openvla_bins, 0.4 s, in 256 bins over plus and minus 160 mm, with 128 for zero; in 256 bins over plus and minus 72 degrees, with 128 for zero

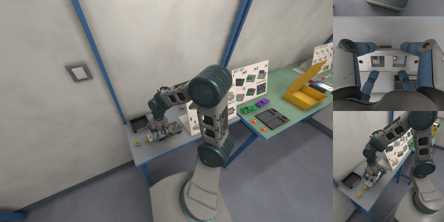R -41 139 781, 0 67 74, -94 -25 23, 78, tips 0 -49 157, 49 0 157, 0 48 157, -48 0 157. Base. Camera 760, 0 -67 -74

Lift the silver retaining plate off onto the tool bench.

86 172 99 128 128 128 101 128 128 128 128 128 128 128 128 128 128 128 128 128 128 128
